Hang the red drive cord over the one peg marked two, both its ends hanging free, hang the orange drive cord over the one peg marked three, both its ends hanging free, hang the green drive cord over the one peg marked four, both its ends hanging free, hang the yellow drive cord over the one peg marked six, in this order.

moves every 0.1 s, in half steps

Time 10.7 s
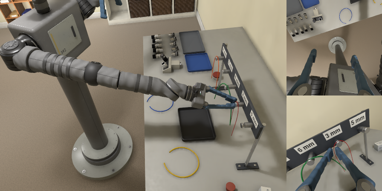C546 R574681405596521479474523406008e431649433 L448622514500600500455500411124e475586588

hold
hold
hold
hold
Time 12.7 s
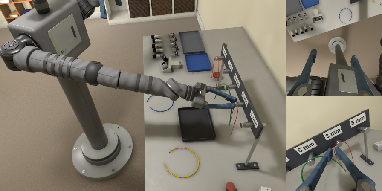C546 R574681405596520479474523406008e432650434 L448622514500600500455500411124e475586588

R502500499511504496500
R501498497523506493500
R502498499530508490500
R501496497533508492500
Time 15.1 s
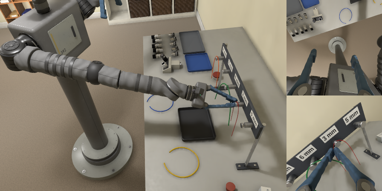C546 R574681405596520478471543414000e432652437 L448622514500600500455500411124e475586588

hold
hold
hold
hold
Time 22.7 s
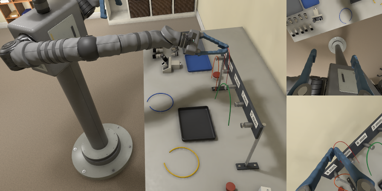C546 R573649453596522481472552419000e433621438 L448622514500600500455500411124e475586588

R511590507
R502590508
R499586509e505550515
R498574507
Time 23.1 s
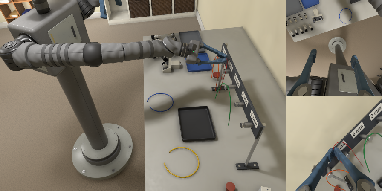C546 R574664454596522480472552419000e435631441 L448622514500600500455500411124e475586588

R497560505
R499544503
R501528502
R501516502
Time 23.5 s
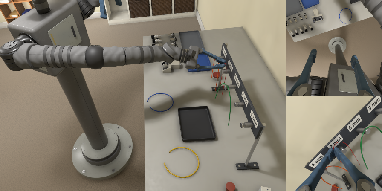C546 R574671455596522480472552419000e435635443 L448622514500600500455500411124e475586588

hold
hold
hold
hold
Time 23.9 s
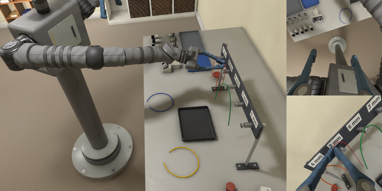C546 R574671455596522480472552419000e435636443 L448622514500600500455500411124e475586588

hold
hold
hold
hold
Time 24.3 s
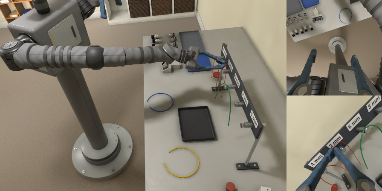C546 R574671455596522480472552419000e435636443 L448622514500600500455500411124e475586588

hold
hold
hold
hold
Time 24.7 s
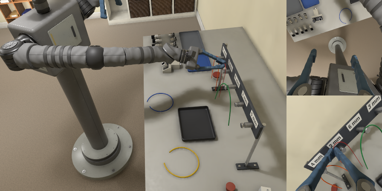C546 R574671455596522480472552419000e435636443 L448622514500600500455500411124e475586588

hold
hold
hold
hold
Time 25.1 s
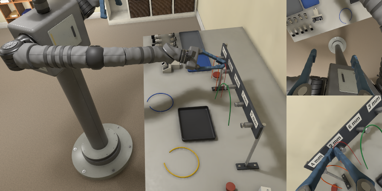C546 R574671455596522480472552419000e435636443 L448622514500600500455500411124e475586588

hold
hold
hold
hold
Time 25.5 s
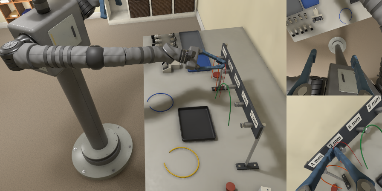C546 R574671455596522480472552419000e435636443 L448622514500600500455500411124e475586588

hold
hold
R501502502
R499506503
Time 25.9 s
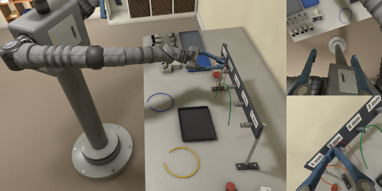C546 R574671455596522480472552419000e435636443 L448622514500600500455500411124e475586588

R500514506498500501500
R499522509
R499532511494498500500
R500538506489496499500e499534504
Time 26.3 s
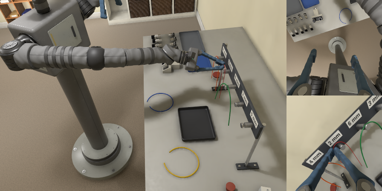C546 R574675456596521481472550418000e435638444 L448622514500600500455500411124e475586588

R499538503485494500500e498536501
R499534498484492501500e497530497
R499528496485494500500e497520497
R501518496489494499500
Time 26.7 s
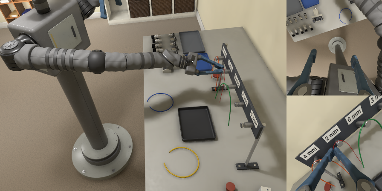C546 R574680456596520482475544414000e435643444 L448622514500600500455500411124e475586588

hold
R499506498
hold
R500502500498500501500
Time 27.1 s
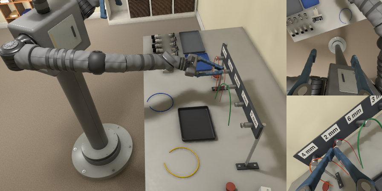C546 R574681456597520483476542413000e435644444 L448622514500600500455500411124e475586588

R500500500
hold
hold
hold
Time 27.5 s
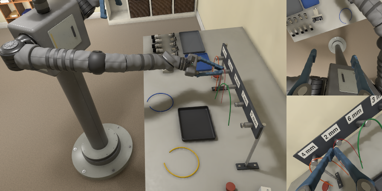C546 R574681456597520483476542412000e435644444 L448622514500600500455500411124e475586588

hold
hold
hold
hold
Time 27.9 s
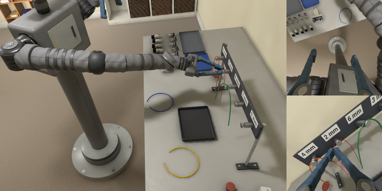C546 R574681456597520483476542412000e435644444 L448622514500600500455500411124e475586588

hold
hold
hold
R501500497489500499514
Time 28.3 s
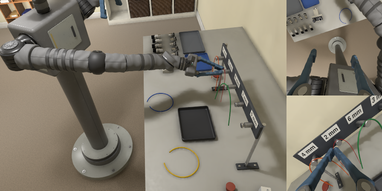C546 R574681456597520483476542412000e435644444 L448622514500600500455500411124e475586588

R501500496479500500500
R501500496479500500500
R499500496
hold
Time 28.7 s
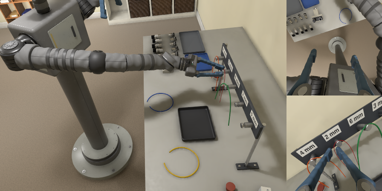C546 R574681455597518481476533409014e435644445 L448622514500600500455500411124e475586588

hold
hold
hold
hold
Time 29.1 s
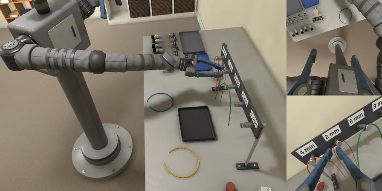C546 R574681455597518481476533409014e435644445 L448622514500600500455500411124e475586588

hold
hold
hold
hold
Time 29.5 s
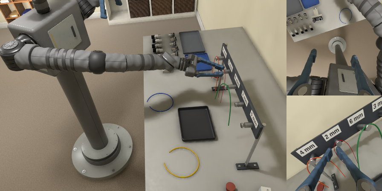C546 R574681455597518481476533409014e435644445 L448622514500600500455500411124e475586588

hold
hold
hold
hold
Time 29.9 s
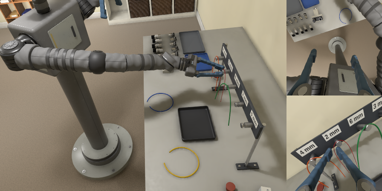C546 R574681455597518481476533409014e435644445 L448622514500600500455500411124e475586588

hold
hold
hold
hold
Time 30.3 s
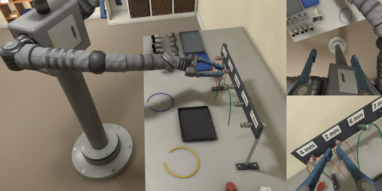C546 R574681455597518481476533409014e435644445 L448622514500600500455500411124e475586588

hold
hold
hold
hold
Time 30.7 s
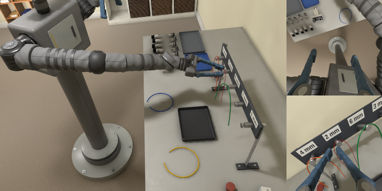C546 R574681455597518481476533409014e435644445 L448622514500600500455500411124e475586588

hold
R492500502500500500497
R483500505
R464498507
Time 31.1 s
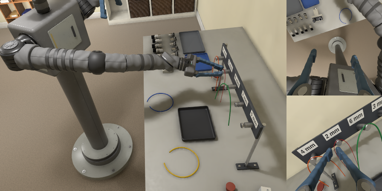C546 R573681456597518481476533409013e435643444 L448622514500600500455500411124e475586588

R449496512
R430496524504498501500
R423492541511496501500
R438492574519494500500
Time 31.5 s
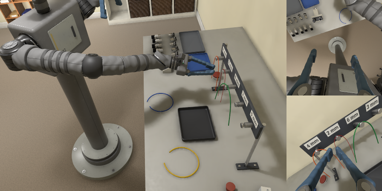C546 R563680460597519482477535409011e433639433 L448622514500600500455500411124e475586588

R464490604523494501500
R487490617523494501500
R500492611520494502500
R503494587515496501500
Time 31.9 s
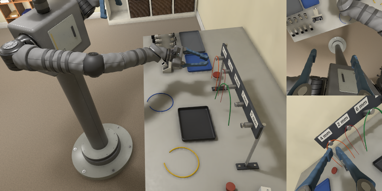C546 R560679476597521488479545413011e433639435 L448622514500600500455500411124e475586588

R503496562511498503500
R501498535507498502500
R502498518
hold
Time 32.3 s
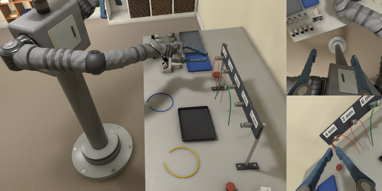C546 R560679482597523489479548415011e434640439 L448622514500600500455500411124e475586588

R501500502
hold
hold
R508500499
R518498498497502499500
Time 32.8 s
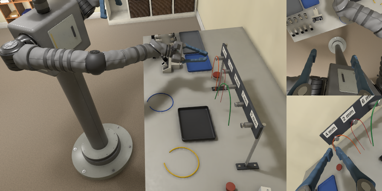C546 R560678482597523490480549415011e434640440 L448622514500600500455500411124e475586588

R534500500
R544500501496502499500
R547502497498502501500
R545506496
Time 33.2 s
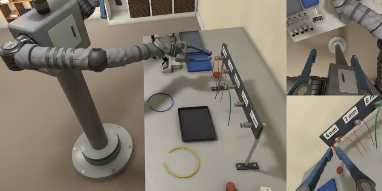C546 R566678482597522488479547414011e435642447 L448622514500600500455500411124e475586588

R539508496
R530508497
R520502498
hold
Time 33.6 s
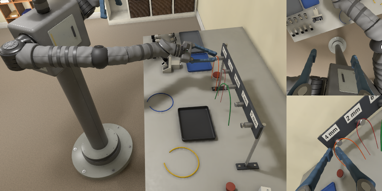C546 R572680482597522488478547415011e436644455 L448622514500600500455500411124e475586588

R504500499
hold
hold
R500500500500500500489
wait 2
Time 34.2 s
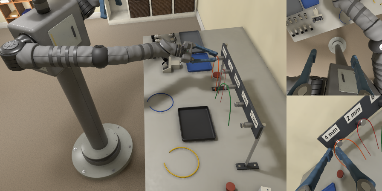C546 R572680482597522488478547415011e436644456 L448622514500600500455500411124e475586588

hold
hold
hold
hold
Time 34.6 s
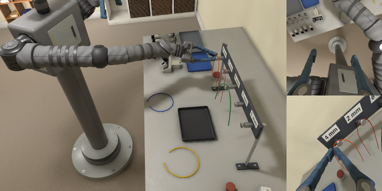C546 R572679482597522488478547415002e436644456 L448622514500600500455500411124e475586588

hold
hold
hold
hold
